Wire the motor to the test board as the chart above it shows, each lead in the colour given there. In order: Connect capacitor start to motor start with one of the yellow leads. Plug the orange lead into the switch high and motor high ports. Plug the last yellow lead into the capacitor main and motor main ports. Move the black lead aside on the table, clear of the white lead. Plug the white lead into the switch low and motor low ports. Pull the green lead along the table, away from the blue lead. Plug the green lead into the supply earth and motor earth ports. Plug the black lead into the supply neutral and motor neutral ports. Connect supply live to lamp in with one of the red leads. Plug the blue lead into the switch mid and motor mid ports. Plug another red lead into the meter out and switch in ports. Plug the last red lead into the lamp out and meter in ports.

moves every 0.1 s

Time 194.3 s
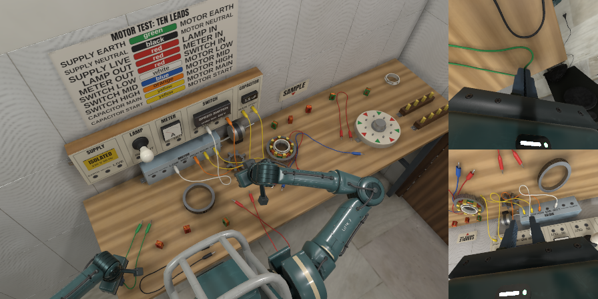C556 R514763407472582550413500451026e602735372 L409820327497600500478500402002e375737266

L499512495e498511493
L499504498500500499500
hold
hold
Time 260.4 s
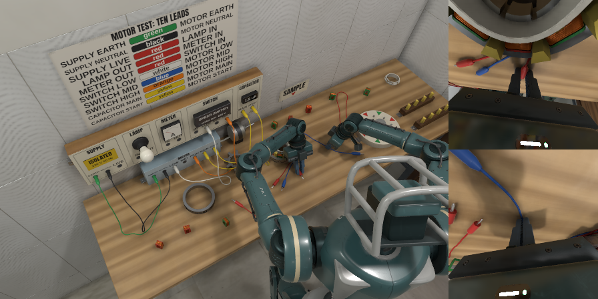C556 R611822474479597516440500420002e675750414 L577821439517588457593500537012e519757407

L500472501500499500500
L501462501
L503457504499495499500e497479501
L506456508498490499500e500478501
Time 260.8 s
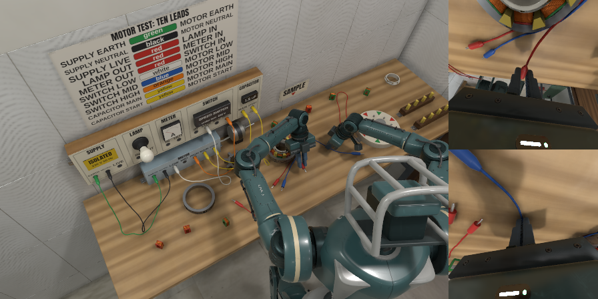C556 R611822474479597516440500420002e675750414 L577806439519588457592500540012e517751407

L509457513497485499500
L513459515498482499500
L513460517498480498500
L514460519498479497500
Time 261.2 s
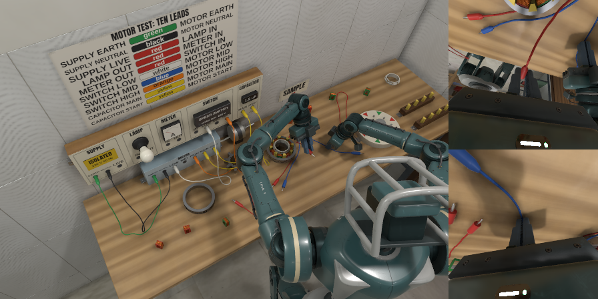C556 R611822474479597516440500420002e675750414 L582788446531587461579500562012e519743408

L514461520497478497500e508482501
L515462520498477498500
L514461520498477497500
L513460519498477496500
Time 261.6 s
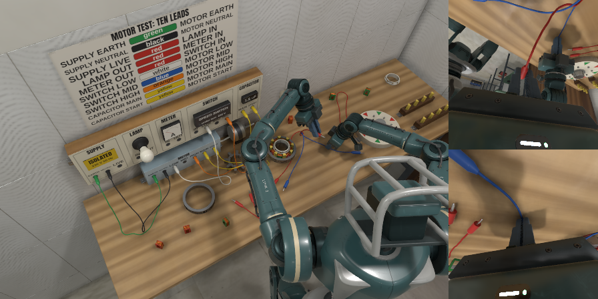C556 R611822474479597516440500420002e675750414 L588772454546584470554500584012e522736408

L511459518498476495500
L510459516498477494500e497482496
L508459515498477494500
L507458514499477493500
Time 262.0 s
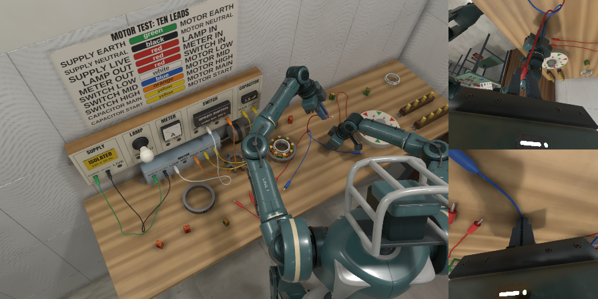C556 R611822474479597516440500420002e675750414 L592754462560579486522500598012e522729407

L506457512500477492500
L505457511500477492500
L504457510500477491500e487482490
L503457509501478491500e487482489
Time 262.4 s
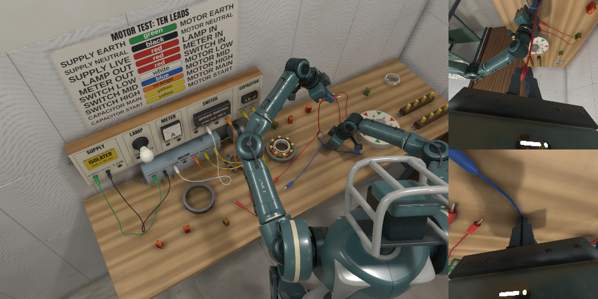C556 R611822474479597516440500420002e675750414 L595735467570571509487500599012e517722403

L500457508502478491500e486481488
L499457507503478490500e486481487
L499456507504478490500e488480485
L499455507505479491500e493478485
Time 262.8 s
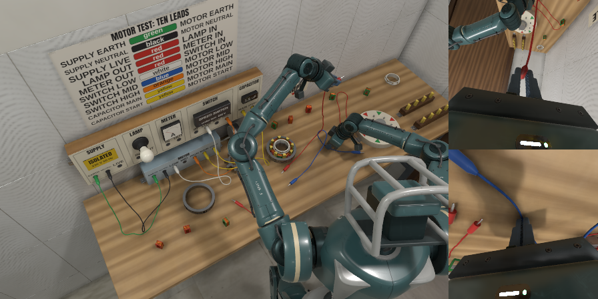C556 R611822474479597516440500420002e675750414 L595717470572560535456500590012e512714397

L498455507505479492500
L497454507505479492500
L497453506505480493500
L497454505505482494500e510473485
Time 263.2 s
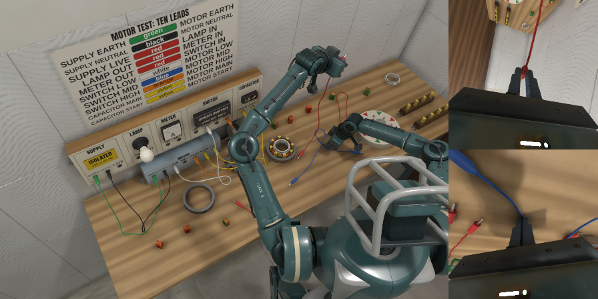C556 R611822474479597516440500420002e675750414 L594699473565550557433500575012e512704391

L498454504505486496500e514474486
L498455503504489497500e519478490
L498455502502493498500e524483494
L500456500e530486496
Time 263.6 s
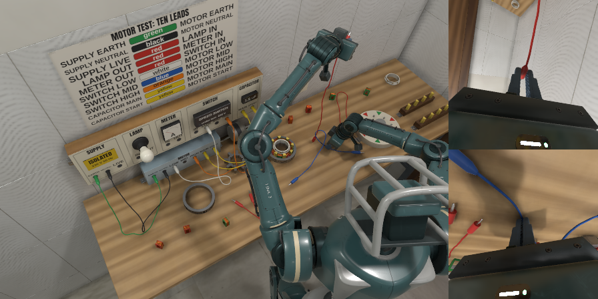C556 R611822474479597516440500420002e675750414 L592677475554543572420501560012e520694387

L500462500
L500471500501500500500
L500484500
L500494500
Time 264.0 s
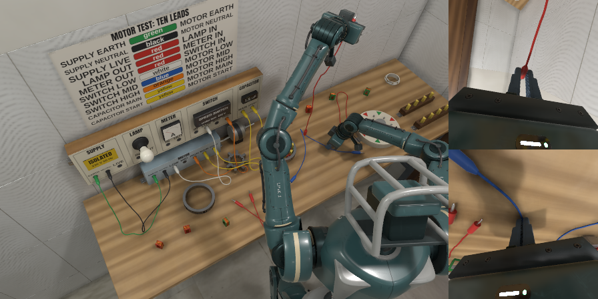C556 R611822474479597516440500420002e675750414 L593665475554542573420500559012e531690387

hold
hold
hold
L500500500
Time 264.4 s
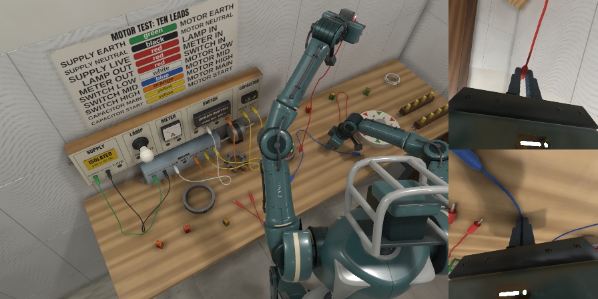C556 R611822474479597516440500420002e675750414 L593665475554542573420500559012e532690387

hold
hold
hold
hold
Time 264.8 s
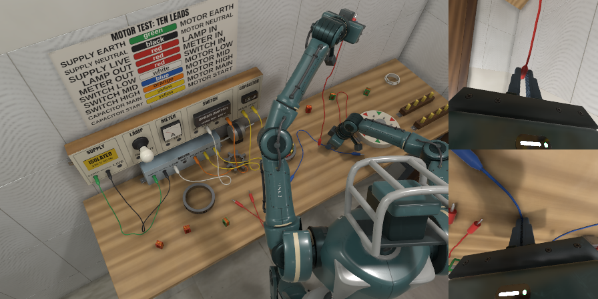C556 R611822474479597516440500420002e675750414 L593665475554542573420500559012e532690387

hold
hold
hold
hold
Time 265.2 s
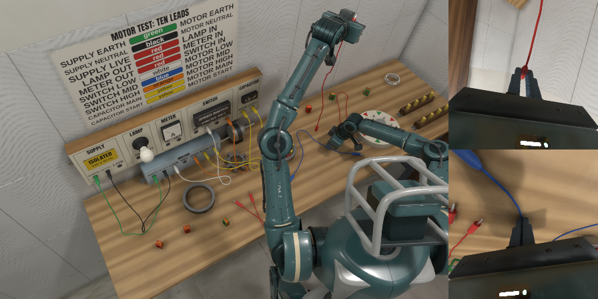C556 R611822474479597516440500420002e675750414 L593665475554542573420500559012e532690387

hold
hold
hold
hold
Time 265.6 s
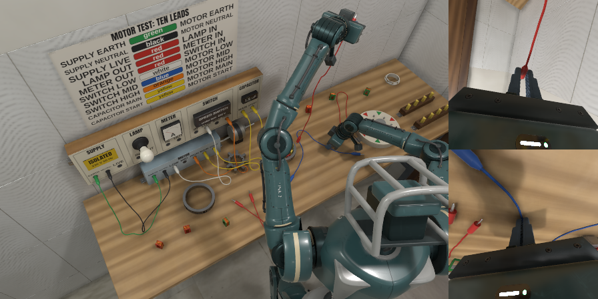C556 R611822474479597516440500420002e675750414 L593665475554542573420500559012e532690387

hold
hold
hold
hold
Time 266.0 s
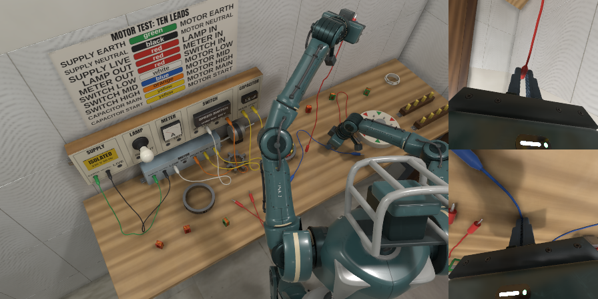C556 R611822474479597516440500420002e675750414 L593665475554542573420500559012e532690387

hold
hold
hold
hold
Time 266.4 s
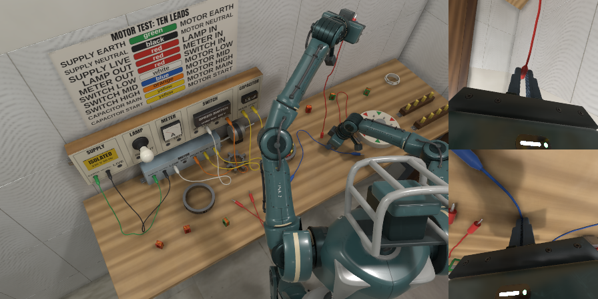C556 R611822474479597516440500420002e675750414 L593665475554542573420500559012e532690387

hold
hold
hold
hold
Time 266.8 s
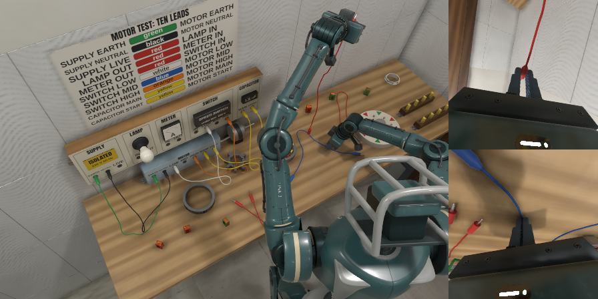C556 R611822474479597516440500420002e675750414 L593665475554542573420500559012e532690387

hold
hold
hold
hold
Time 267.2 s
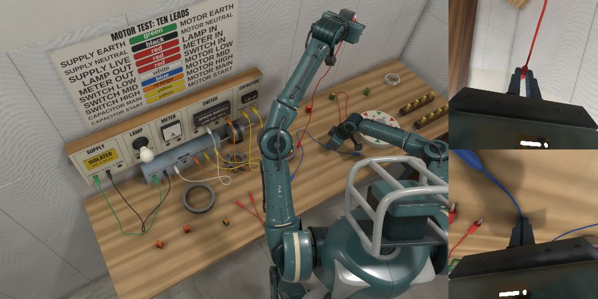C556 R611822474479597516440500420002e675750414 L593665475554542573420500559012e532690387

hold
hold
hold
hold
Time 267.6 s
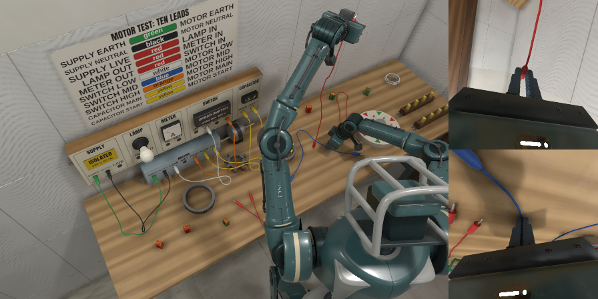C556 R611822474479597516440500420002e675750414 L593665475554542573420500559012e532690387

hold
hold
hold
hold
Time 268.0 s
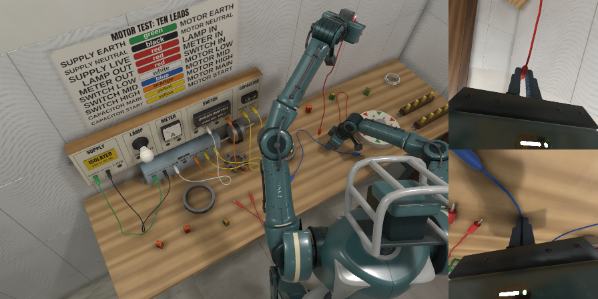C556 R611822474479597516440500420002e675750414 L593665475554542573420500559012e532690387

hold
hold
hold
hold
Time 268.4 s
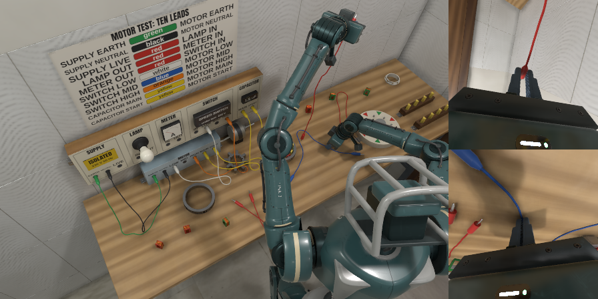C556 R611822474479597516440500420002e675750414 L593665475554542573420500559012e532690387

hold
hold
hold
R500500500500500500524 L502500498500499500500
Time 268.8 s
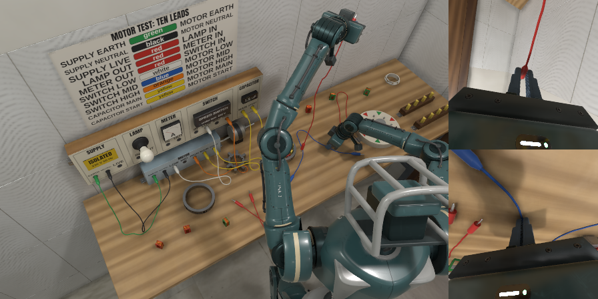C556 R611822474479597516440500420002e675750414 L593665475554542573420500559012e532690387

R500498500 L505500496500498500500
R502490498 L507499493500497500500
R505479496 L509500491500497500500
R510467494501502501500 L512500489500496500500
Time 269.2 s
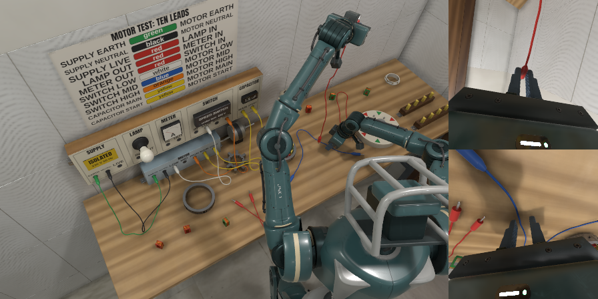C556 R612818473479597516440500420026e677748414 L595665472551542575417500556012e531689385

R515460493501504502500 L513500487500494500500
R521466493503509503500e528480489 L515500486500494500500
R525479494504513504500e532485485 L515500486500494500500
R526489496505515505500e533492483 L515500486500494501500
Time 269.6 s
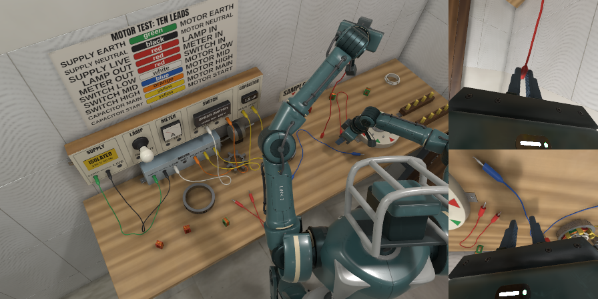C556 R621804470477595523431501428026e689740409 L601665466545542579413500549012e532686381

R525494498506516506500e530496483 L515500486500494501500
R525497498507516506500 L515500486499495500500
R525499498506515505500 L514500486500495500500
R525498498507515504500 L514500487500494500500e512491487
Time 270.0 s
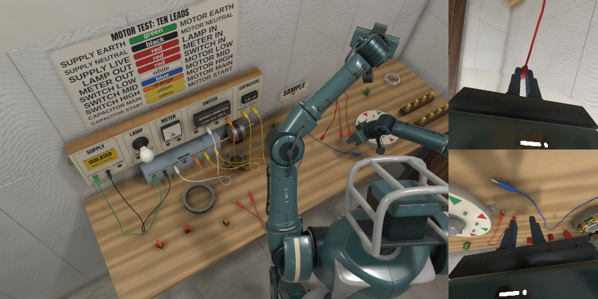C556 R632802470477590537416500446026e701739402 L608665460538542582409500542012e537682377

R524498498507516503500 L514500487500494500500
R525499498507516503500 L513499487500495500500
R524500498507515503500 L510500490500496500500
R520500498506512503500 L507500493500497500500
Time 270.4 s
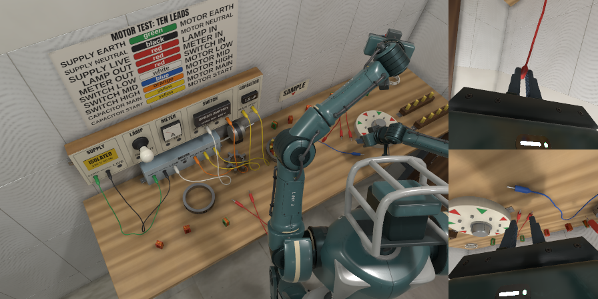C556 R642801469483584551406500467026e710740395 L613664455531542585406500534012e542679373

R515499499505509502500 L505502495500498500500
R508499500e503497496 L502511496
R502500500500502500500e501496499 L499523497
L495537496
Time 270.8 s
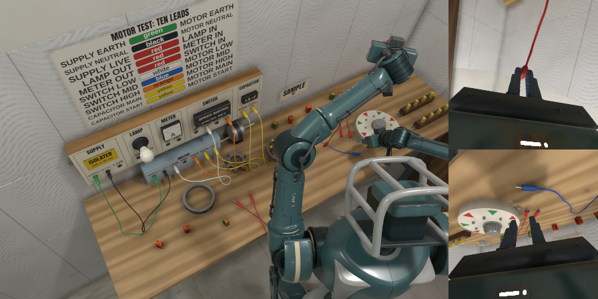C556 R647801468485582556403500475026e712740392 L614669454529542586405500533012e540679372

L493548493499500500500e473499496
L490552488497500501500e473501493
L485550483495500502500e473501493
L480547479494500502500
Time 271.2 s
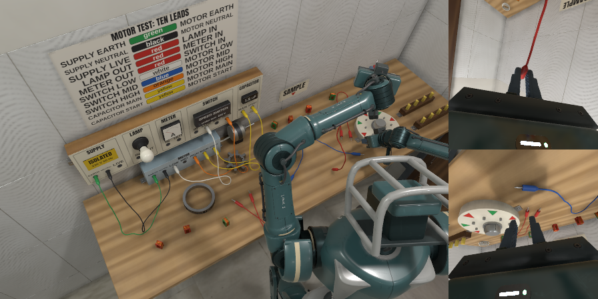C556 R646801469486582555403500475026e712740393 L610690449529545585405500532012e527679369

L478546477493500502500e469509501
L478545476493500503500e471511502
L478546477492500503500e474509499
L478547477492500503500e477508496
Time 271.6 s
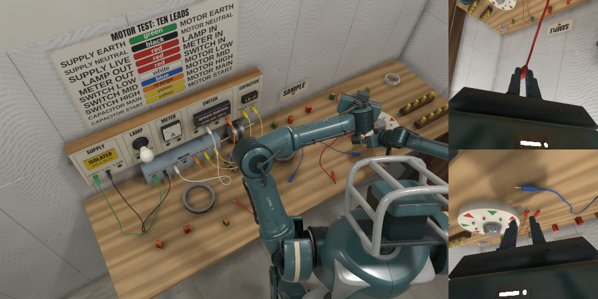C556 R646801469486582555403500475026e712740393 L601710438527554580405500533012e515682368

L479548477492500503500e479508497
L481548479492500503500e483508499
L481549481491499503500e485509501
L481550483491500503500e486510503
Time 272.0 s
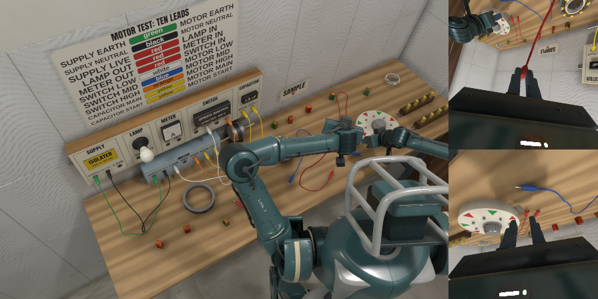C556 R646801469486582555403500475026e712740393 L592731429525564573405500532012e507686367

L480550485491500503500e486511505
L476548491491500503500e484514506
L471546497492500503500e480519506
L466542505493500503500e476523504
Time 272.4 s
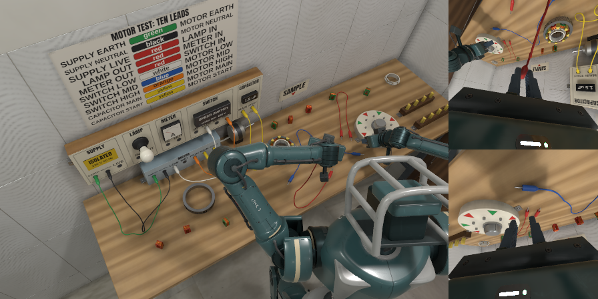C556 R646801468486582555403500475026e712740393 L583749425522572565405500532012e499692369

L463538512494500502500e473526502
L461533518495500502500e473527499
L459529521495500502500
L459527523496500502500e473534498
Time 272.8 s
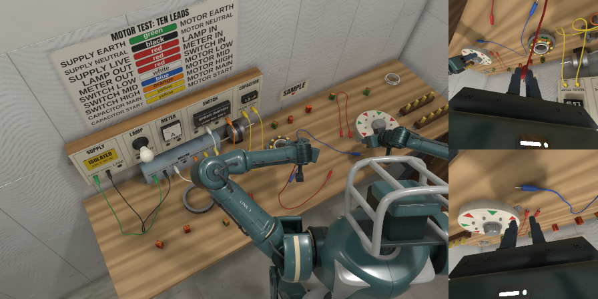C556 R646801468486582555403500475026e712740393 L565766431520579558406500533012e487704369

L461526523497499502500e475535499
R500500500 L467522519497499501500e481531498
L476515513498500501500e487524498
L488508506499500501500e493513499
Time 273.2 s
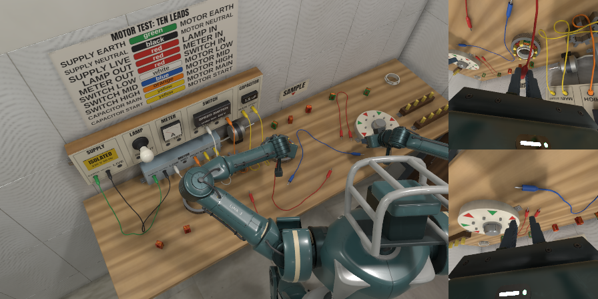C556 R646801469486582555403500475026e712740393 L551775439519582554406500533012e479717368

hold
L500500500
hold
R498500499
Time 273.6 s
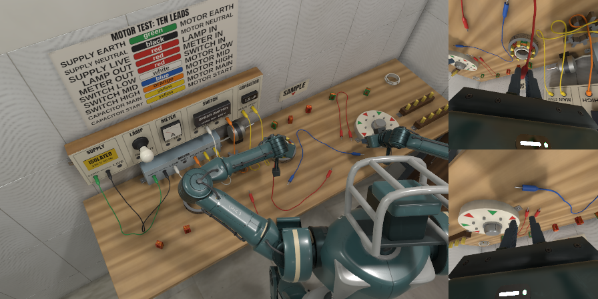C556 R646801468486582555403500475026e712740393 L550776440518582554405500533012e478718368

R492499493501504500500
R484498486501508500500
R475498476500512500500
R468497470500516499500
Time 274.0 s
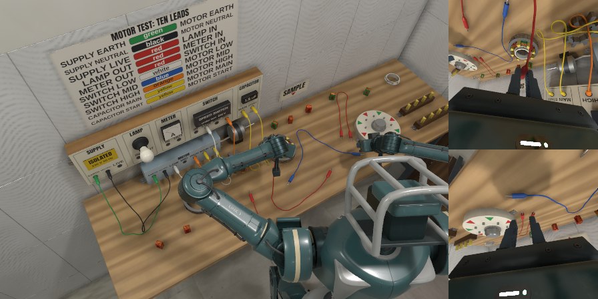C556 R638801461493582557401500489026e709740396 L550776440518582554405500533012e478718368

R464496467500518499500e468493526
R463496466500518500500
R464497466501518500500
R464498466500518500500
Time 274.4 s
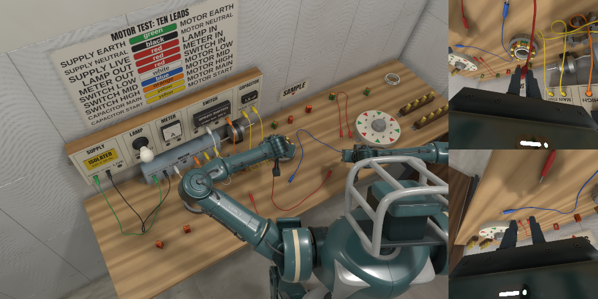C556 R622799446509582557401500515026e693738407 L550776440518582554405500532012e478718368

R463498467500518500500
R463500467500518500500e442501520
R464504469500518500500e440501515
R468509474500518500500e442497509
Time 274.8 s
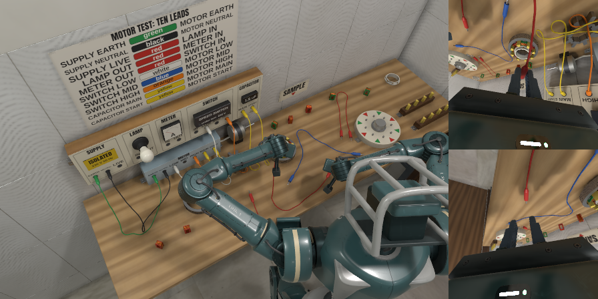C556 R606800432524582552409500541026e669739415 L550776440518582554405500532012e478718368

R482523490500513500500e463505505
R497534506500508500500e485515502
R506534513
R507525513
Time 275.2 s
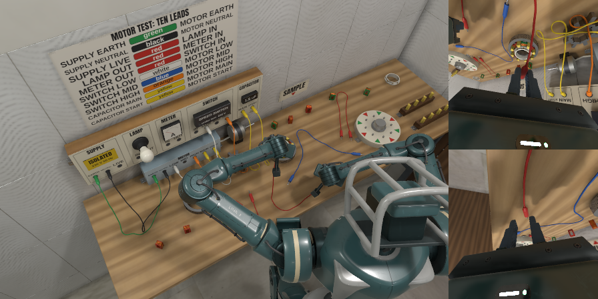C556 R605813434530582550414500551026e659743416 L550776440518582554405500533012e478719368

R504511508
L500500500
R500500500
hold
R500501500
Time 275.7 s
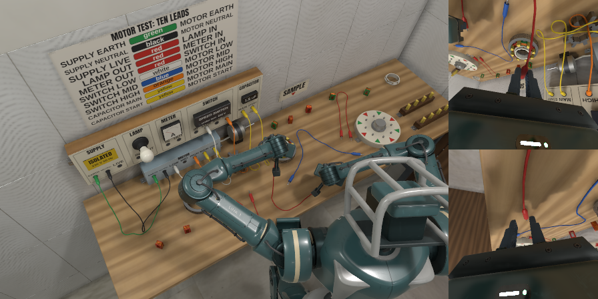C556 R606815435529582550414500550026e660745417 L550776440518582554405500533012e478719368

R500502501500501500500
R499504502500502500500
R499505502
R499505502500501500500
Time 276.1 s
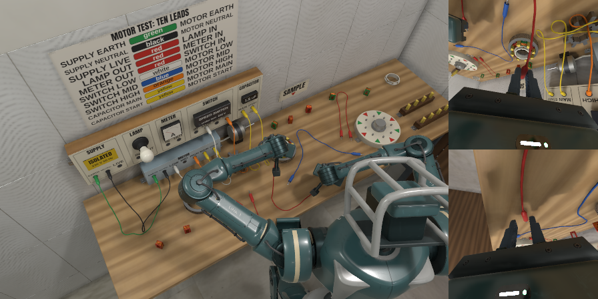C556 R605816436530582549415500552026e659746417 L550776440518582554405500533012e478719368

R499505502500502501500
R499505502
R500505503500501500500
R501505503
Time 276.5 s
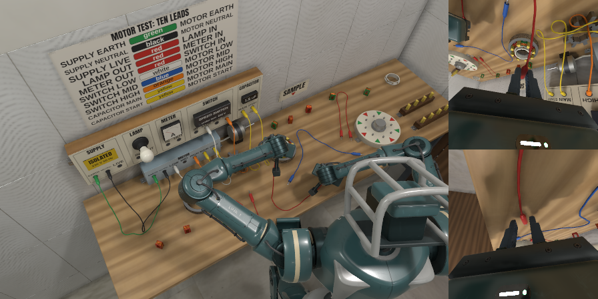C556 R605818437531582548416500554026e659748417 L550776440518582554405500533012e478719368

R501504503500501500500
R501504503
R502504504
R502504504
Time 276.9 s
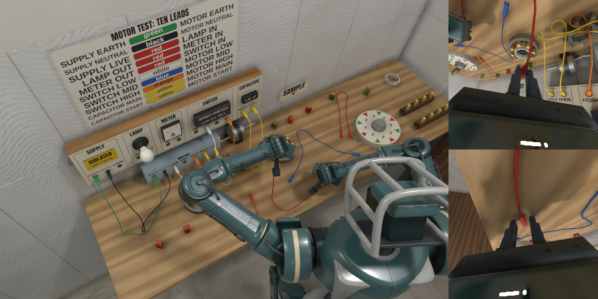C556 R606820438531582548416500555026e659749417 L550776440518582554405500533012e478719368

R502504504
R503504503
R503504503
R502503503
